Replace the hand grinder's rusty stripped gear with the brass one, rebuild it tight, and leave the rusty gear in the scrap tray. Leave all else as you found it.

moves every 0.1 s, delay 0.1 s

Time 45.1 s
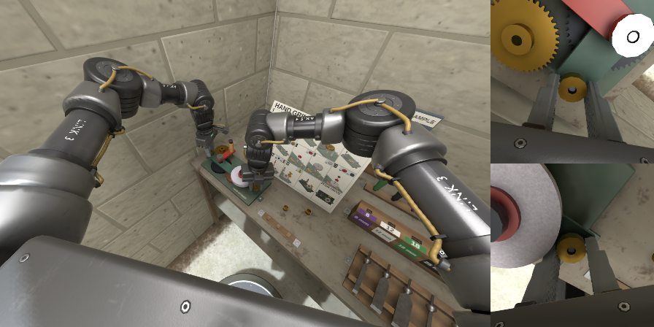C549 R512640339500600500599500513028e563547317 L460640388500600500474500403027e426543344

R502499500500442500500 L500499499500442500500
R502499501500442500500 L500499500500443500500
R502499501500442500500 L500499500500443500500e498507501
R502499502500443500500 L500499500500443500500
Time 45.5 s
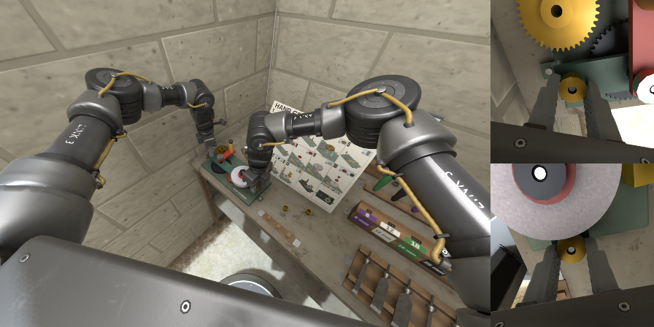C549 R512641339500600500562500578027e561541316 L460641388500600500548500412026e425548344

R501499502500447500500e498494499 L500499500500446500500e500500501
R501499501500464500500 L500499500500464500500
L500499500500485500500
R501499500500497500500
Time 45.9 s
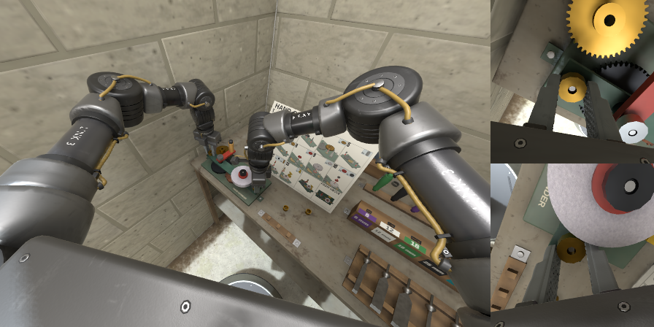C549 R512641340500600500499500600027e559538316 L460641388500600500593500462026e425549344

hold
hold
R501499499500521500510 L500499500500521500510
R501499498500543500506 L500499500500543500507
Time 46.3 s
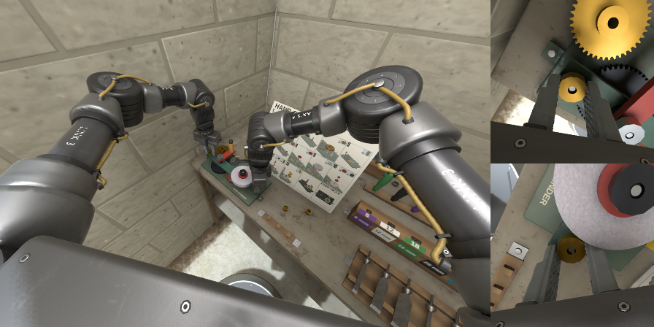C549 R512641340500600500498500600027e559538316 L460641388500600500593500463026e425549344

R500499498500555500500 L500499500500555500500e503486500
R499500498500556500500 L501500499500556500500
R498500499500556500500 L501500499500556500500
R498500499500556500500 L500500499500556500500e501494500
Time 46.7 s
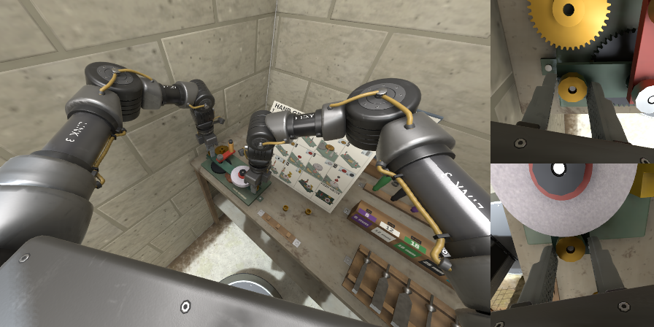C549 R512640339500600500565500576033e562543317 L460640388500600500545501411033e426545344

R498500499500556500500 L500500499500556500500
R499500499500554499500e499504500 L500500499500553500500e500499500
R499500499500537499500 L501500499500537500500
R499499500500515500467 L500500500500515500467
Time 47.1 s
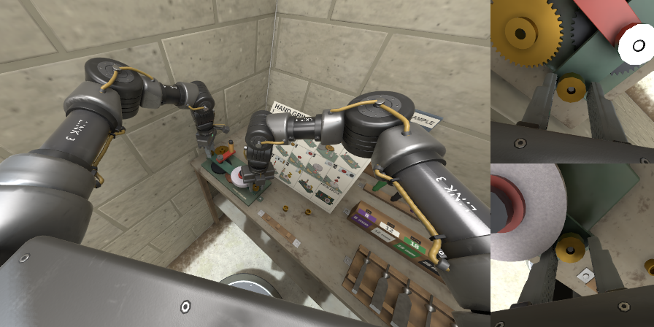C549 R512641339500600500599500512033e563548317 L460641388500600501474501404033e426543344

R500500499500484500500 L499499500500485500500
R502500500500460500500 L500500500500460500500
R502500500500447500500 L500500500500447500500
R502500501500444500500e494482498 L500500499500443499500
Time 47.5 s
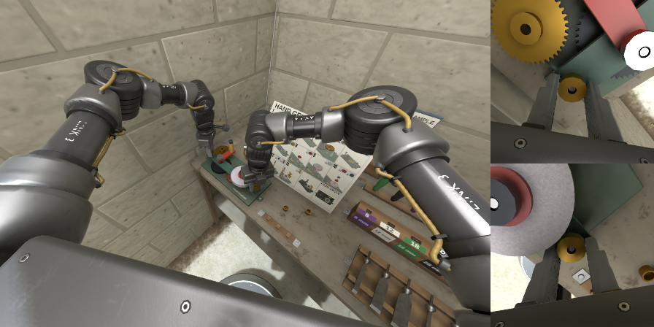C549 R512640339500600500593500538028e563546317 L460641388500600501499501400027e426544344

R502500501500443500500 L500500499500443499500
R502500501500443500500 L500500499499443500500
R502500502500444500500 L500500499499443500500e501506500
R502500502500447500500e496492499 L500500499499446500500
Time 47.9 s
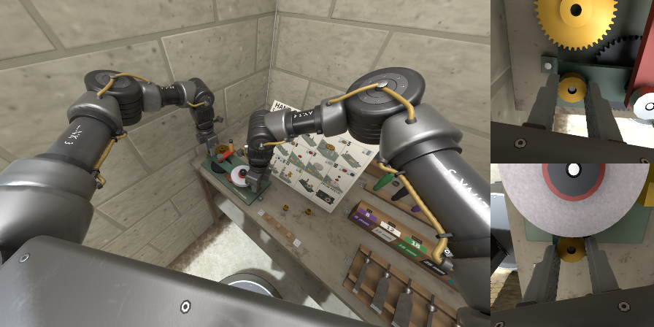C549 R512640340500600500539500592028e560539316 L460640388500600500569500428027e424548344

R502500501500464500500 L500500499500464500500e499500501
R501500501500485500510 L500500499500486500510
R501500500500515500505 L500500499500516500506
R501500499500540500500 L500500499500539500500
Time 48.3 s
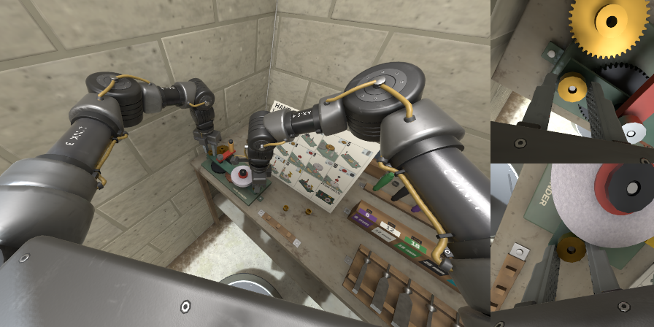C549 R513640340500600500500500600036e559537316 L460640388500600500592501461037e424549344

R500500498500554500500 L500499500500553500500e504485500
R499500498500557500500 L501500500500556500500
R499500498500557500500 L501499500500557500500
R499500498500556500500 L500500499500556500500
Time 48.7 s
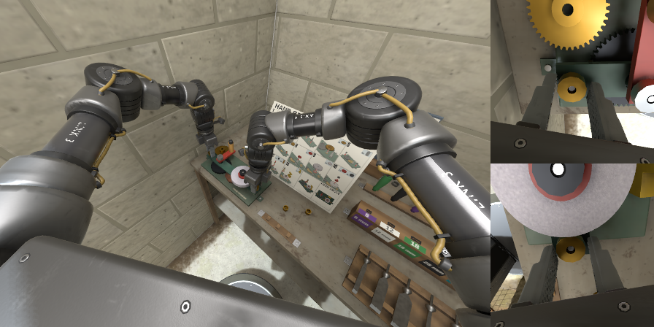C549 R512640340500600500566500576033e562542317 L460641388500600500545501411033e425545344

R498500499500556499500 L500499500500556500500e502494500
R497500499500553499500e499507501 L500500500500553500500
R498500499500536500500 L500500500500537500500
R500500499500515500467 L499500499500515500467
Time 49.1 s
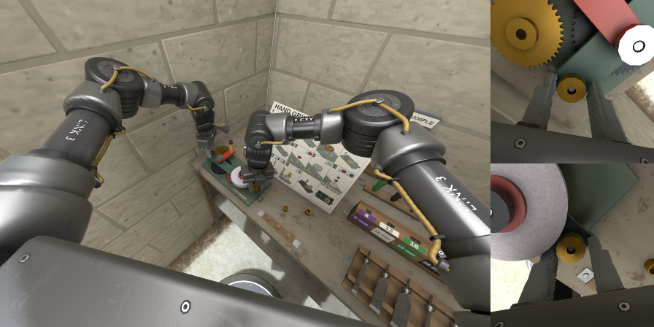C549 R512641339500600500599500512033e563547317 L460641388500600500474500404033e427543344

R501500500500484500500 L500499500500484500500
R501500500500460500500e495487499 L501499500500460500500
R502500500500447500500 L500500499499447500500
R502500501500444500500 L500500499499444500500
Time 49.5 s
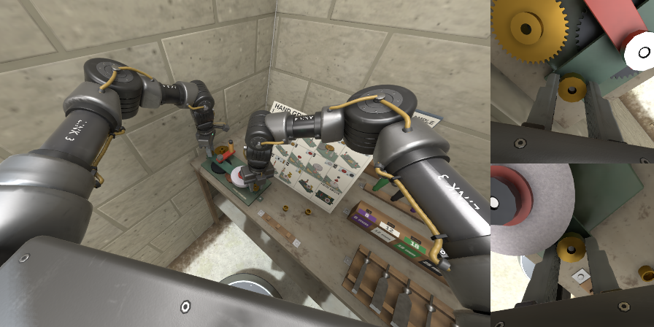C549 R512640339500600500592500538028e562545317 L460640388500600501499501400028e426543344

R502500501500444500500 L500500499500443500500
R502500501500444500500 L500500499500443500500
R502500502500444500500 L500500499500444500500
R501500502500447500500e496492499 L500500499500447500500e498504500
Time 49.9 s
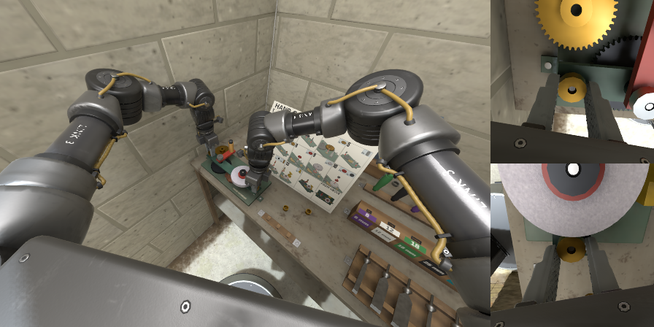C549 R512640340500600500540500592028e560539316 L460640388500600500569501428028e425548344

R501500501500463500500 L500500499500463500500
R501500501500485500510 L500500499500485500510
R501500499500516500505 L500500499500516500505
R501500498500541500500 L500500499500541500500
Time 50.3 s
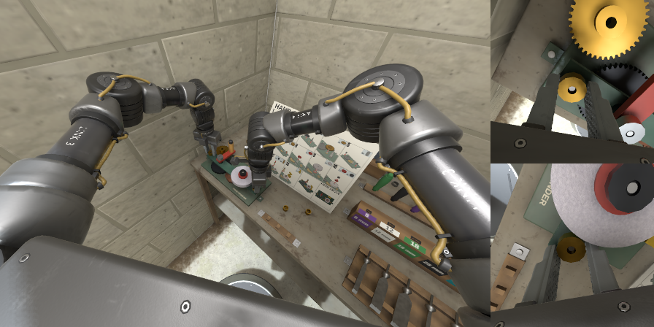C549 R512641340500600500501500600028e559537316 L460641388500600500592500461034e424549344

R500500498500555500500 L501499500500555500500
R499500499500557500500 L501500499499557500500
R498500498500557500500 L500500500500557500500e506485500
R498499498500557500500 L499500500500557500500e504489500
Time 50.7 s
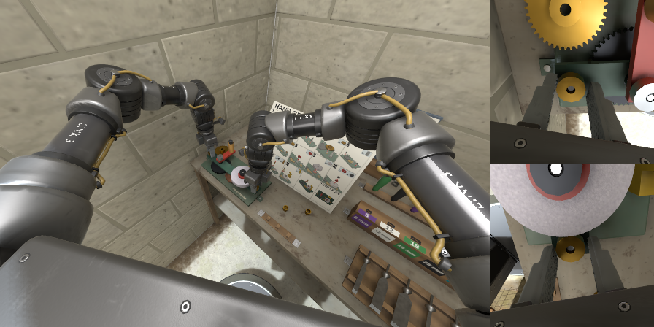C549 R512641339500600500567500575033e561543317 L460641388500600500544500410033e425546344

R498499499500558500500 L500499500500558500500
R498501499500554500500e499507499 L500500499500554500500e500501500
R499500500500536500500 L501499500500536500500
hold
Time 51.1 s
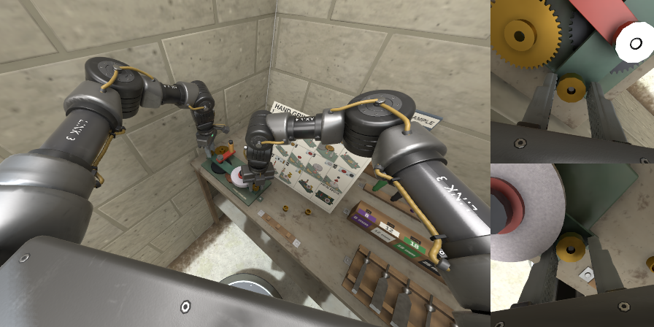C549 R512641339500600500600500509033e563547317 L460640388500600500470500404033e427542344

hold
R500500499 L500500500500500500500
hold
hold
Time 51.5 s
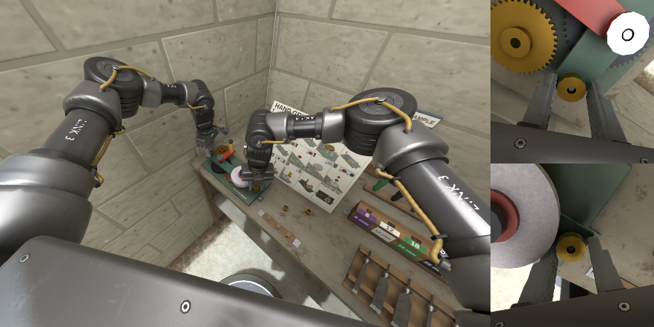C549 R512640339500600500600500503033e563547317 L460640388500600500465500406033e426543344

R501500500500479500467 L500500500500478500467
R501500500500458500500 L500500499500457500500
R502499501500445500500 L500500499500445500500
R502499501500444500500e492481498 L500500499500444500500
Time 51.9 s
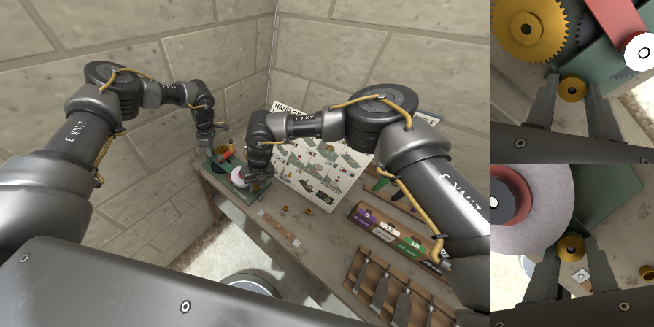C549 R512640339500600500592500538027e563545317 L460640388500600500500500400028e426544344

R502499501501443500500 L500500499500444500500
R502499501501443500500 L500500499500443500500
R502499501500444500500 L500500499500444500500e498505501
R501499502500447500500e497495499 L500500499500447500500
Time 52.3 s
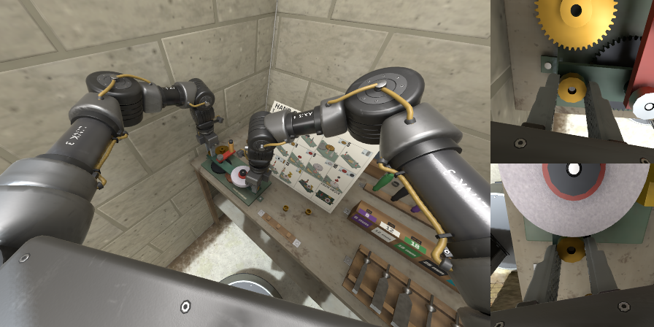C549 R512640339500600500540500592026e560538316 L460640388500600500570500428028e425549344

R501499501500463500500 L500500498500463500500e499499500
R501499500500485500510 L500500498500484500510
R501499499500515500507 L500500498500515500505e501490500
R500499498500540500500 L500500499500540500500
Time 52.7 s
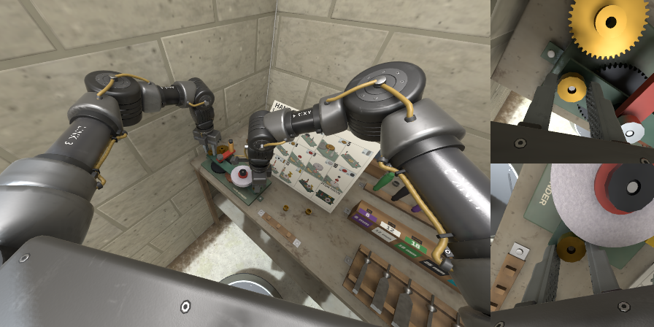C549 R513640340500600500501500600035e559536316 L460640388500600500592500461037e424549344

R499500498500553500500 L501499500500554500500
R499501498500556500500 L500500500500557500500
R499501499500556500500 L500500501500556500500
R498501499500556500500 L500500500500556500500e504495500
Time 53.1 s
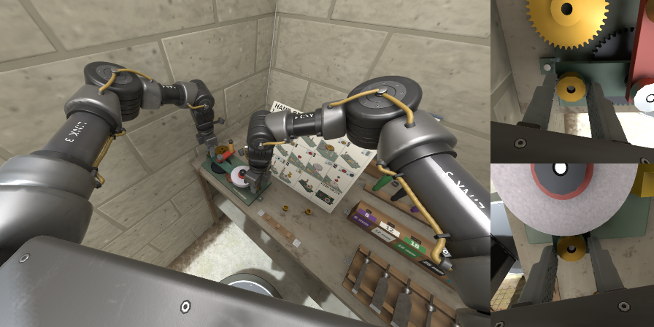C549 R512640339500600500565500576033e561542317 L460640388500600500545500411033e425545344

R498500499500556499500 L500500500500556500500
R498500498500553499500e499510500 L500500500500552500500e499499500
R498500499500537500500e499500500 L500500500500536500500
R499500499500515500467 L500500500500515500467
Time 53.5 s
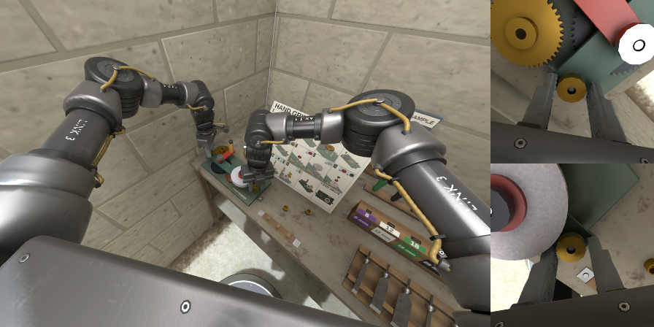C549 R512640339500600500599500512033e563547317 L460641388500600500474500403033e427543344

R501500500500484500500 L500500500500485500500
R502500500500460500500 L500499500500460500500
R502499501500446500500 L500499499500446500500
R502499501500444500500e493481498 L500499500500444500500
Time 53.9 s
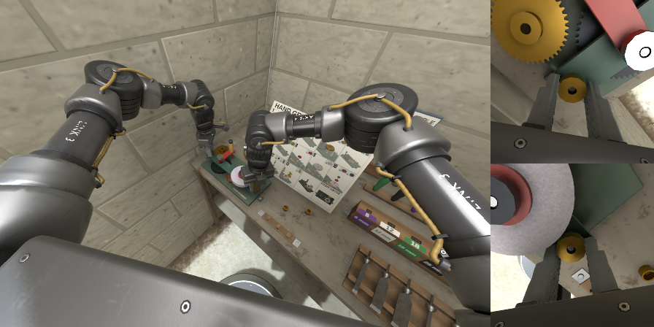C549 R512640339500600500592500538027e562545317 L460640388500600500500500400027e426544344

R501499501500444501500 L500499500500444500500
R501499502500444501500 L500499500500444500500
R501499502500444500500e495490498 L500499500500444500500e498506501
R501499502500447500500e497495499 L500499500500447500500
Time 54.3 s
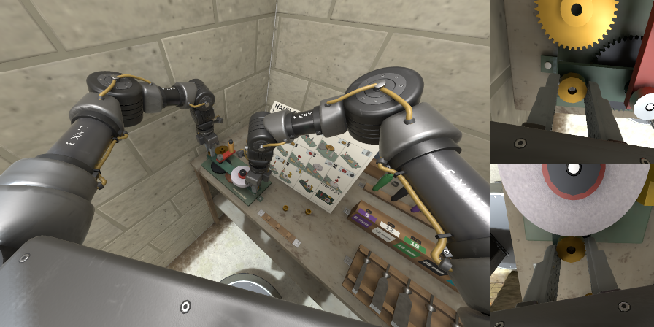C549 R512641340500600500540500592027e560538316 L460641388500600500569500428027e425549344

R500499501500463500500 L500499500500463500500e500501500
R500499500500485500510 L500499500500485500510
R500499499500515500506 L500499500500515500506
R500499498500539500500 L500499500500540500500e501488501
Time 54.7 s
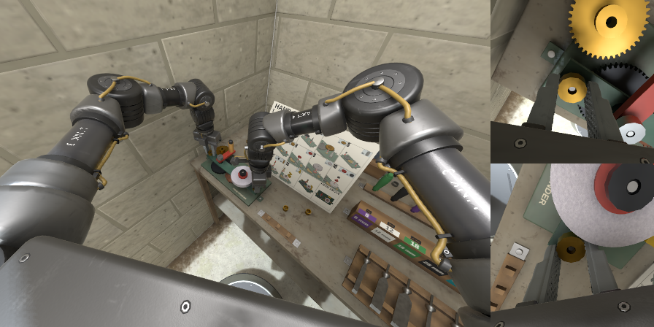C549 R513641340500600500501500600027e558537316 L460641388500600500592500461027e424550344

R500500498500553500500 L500499499500554500500
R499501498500556500500 L500500499500556500500
R499500498500557500500 L500500499500556500500
R498500498500557500500 L500500500500556500500
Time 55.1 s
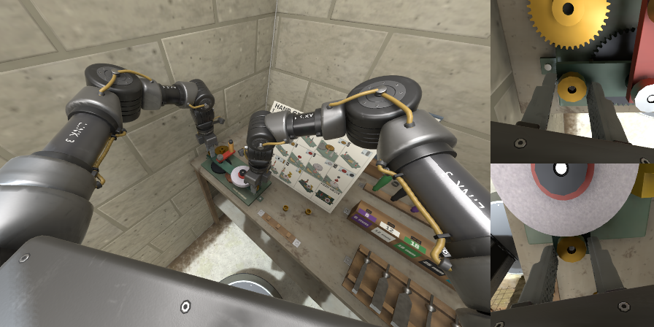C549 R512640339500600500565500576033e561542317 L460640388500600500545500411033e425546344

R498500499500556500500 L500499500500556500500e502494500
R498500499500553500500 L501500500500553500500
R499500500500537499500e498505500 L500500500500537500500
R500500499500515499467 L500500500500515500467
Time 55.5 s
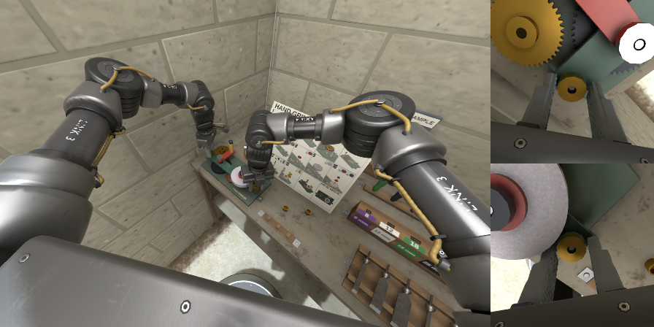C549 R512641339499600500599501512033e563548317 L460641388500600500474500403033e427543344

R501499500500484500500 L500499500500484500500
R501499500500459500500 L500499500500459500500
R502500501500445500500e496484499 L500500500500446500500
R502500501500442500500 L500500500500443500500
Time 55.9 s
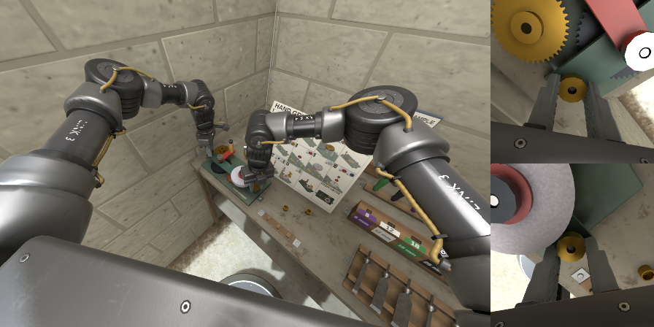C549 R512640339500600500592500539027e563546317 L460640388500600500501500400026e426543344

R501500501500442500500 L500500500500442500500
R501500502500443500500 L500500499500442500500
R501500502500442501500 L500500499500442500500
R500500502500446501500e495490498 L500500499500446500500e499502501
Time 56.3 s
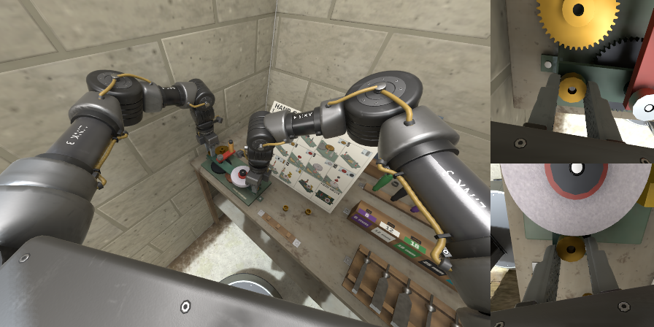C549 R512640340500600500537500593027e560540316 L460640388500600500572500430026e425548344

R500500501500465500500e498496499 L500500499500465500500
R500500500500485500500 L500500499500485500500
hold
hold
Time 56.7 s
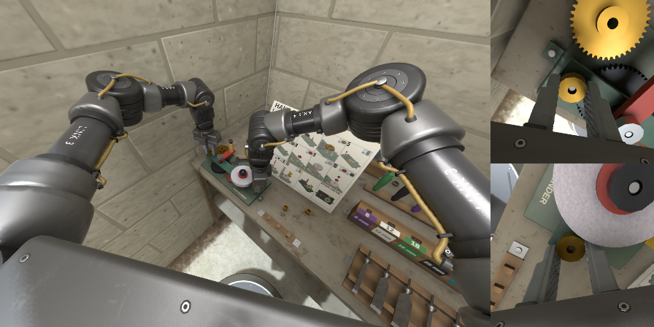C549 R513640340500600500496500600027e559537316 L460640388500600500594500465026e424549344

R500500499500522500510 L500500499500522500510
R499500498500543500506 L500500499500543500507
R499500498500555500500 L500500499500556500500
R499500498500556500500 L500499500500557500500
